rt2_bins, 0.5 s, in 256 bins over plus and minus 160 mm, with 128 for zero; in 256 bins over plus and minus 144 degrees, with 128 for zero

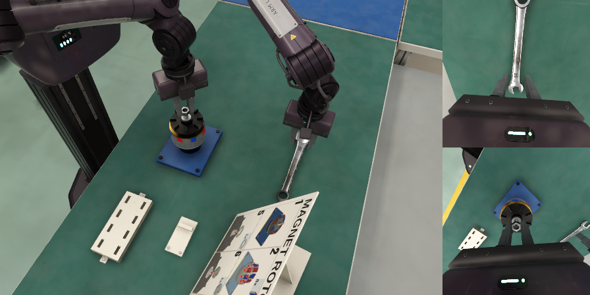R 394 51 164, 0 -1 -100, 48 88 0, 18. L 643 214 53, 0 0 -100, -97 -24 0, 35. Base. Camera 812 -339 812, -35 45 -82, 80 61 -1

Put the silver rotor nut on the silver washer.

0 128 128 118 128 128 128 222 128 128 128 128 128 128 173 128 128 128
